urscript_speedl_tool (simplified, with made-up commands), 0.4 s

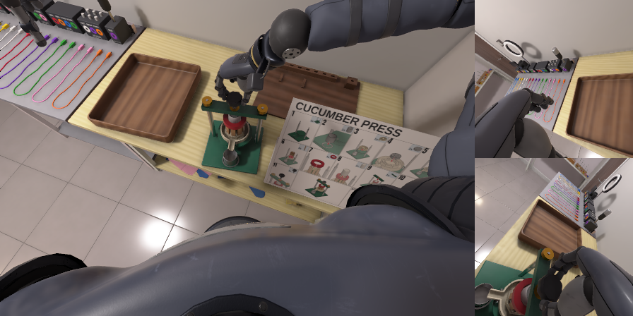R -8 419 365, 0 100 0, -90 0 44, 39, tips 15 20 124, 24 73 125, 6 73 125, -10 41 57, -21 41 51. L -367 223 375, 0 100 1, 46 1 -89, 96, tips 15 12 123, 21 -106 124, 4 -106 125, -13 -107 122, -28 -104 102. Base. Head -12 66. Camera 654, 0 91 41, 100 0 0

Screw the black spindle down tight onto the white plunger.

right: speedl(in_tool([0.000, 0.000, 0.001, 0.00, 0.01, 1.60]), a=5)
right: rq_move(192)
right: set_thumb([0.002, 0.002, 0.000])
right: set_index([0.000, 0.000, 0.000])
right: set_middle([0.000, 0.000, 0.000])
right: set_ring([0.001, 0.003, -0.002])
right: set_little([-0.001, 0.003, -0.003])
left: speedl(in_tool([0.000, 0.000, 0.000, 0.00, 0.00, 0.00]), a=5)
left: rq_move(0)
left: set_thumb([0.000, 0.000, 0.000])
left: set_index([0.000, 0.000, 0.000])
left: set_middle([0.000, 0.000, 0.000])
left: set_ring([0.000, 0.000, 0.000])
left: set_little([0.000, 0.000, 0.000])
set_base([0.000, 0.000, 0.000])
set_head([0.00, 0.00])
